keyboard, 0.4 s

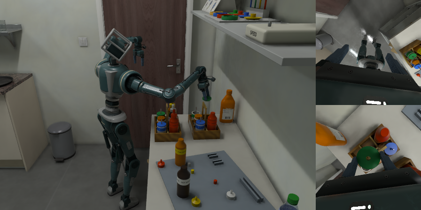R 360 706 1715, 26 96 -12, -41 0 -91, 64. L -177 568 2194, 0 100 0, 61 0 -80, 110. Base. Camera 982, 0 41 91, 100 1 0

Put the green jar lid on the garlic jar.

R> a48 f19 w62 e2 x10
